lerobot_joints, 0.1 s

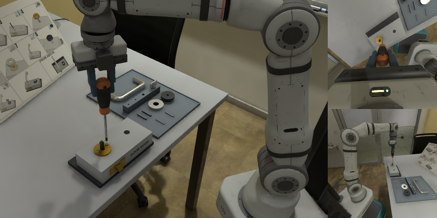R joints 26 9 84 0 88 -123, 483 -205 251, 0 0 -100, -99 -13 0, 31. Torso joints 242. Base. Camera 567 418 691, -28 -73 -62, -95 32 5
{"j1.pos": 25.9, "j2.pos": 8.7, "j3.pos": 83.6, "j4.pos": -0.2, "j5.pos": 87.6, "j6.pos": -123.1, "grip.pos": 28, "t1.pos": 241.9, "forward.pos": 0.0, "left.pos": 0.0, "turn_left.pos": 0.0}

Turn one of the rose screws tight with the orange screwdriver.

{"j1.pos": 26.1, "j2.pos": 8.8, "j3.pos": 83.8, "j4.pos": 0.5, "j5.pos": 87.5, "j6.pos": -123.8, "grip.pos": 19, "t1.pos": 241.9, "forward.pos": 0.1, "left.pos": 0.0, "turn_left.pos": 0.0}
